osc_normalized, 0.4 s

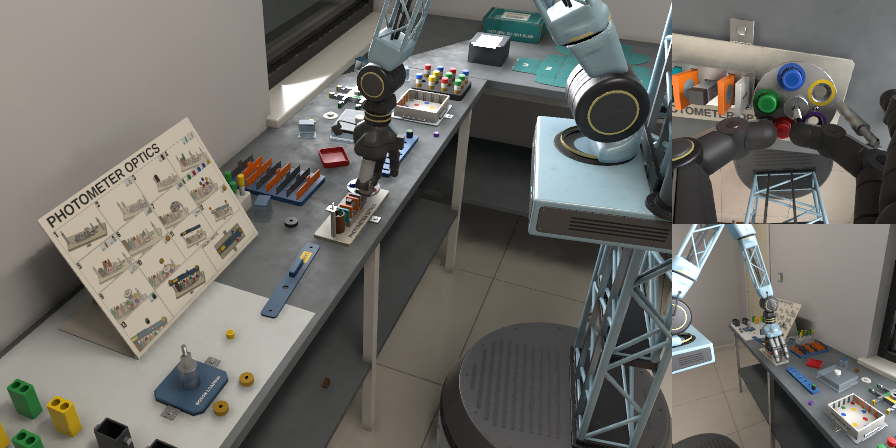R 526 -14 53, 7 -2 -100, -10 -100 1, 10, tips 0 -18 158, 30 97 176, 0 15 160, -30 96 176. Base. Camera 255 1297 888, 22 -79 -58, -97 -25 -1

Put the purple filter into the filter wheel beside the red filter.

[-0.006, -0.001, 0.030, 0.000, 0.000, 0.000, 0.81, 0.000, 0.000, 0.000, 0.000, 0.128, -0.086, 0.000, 0.000, 0.000, 0.000, 0.146, -0.097, 0.000, 0.000, 0.000]
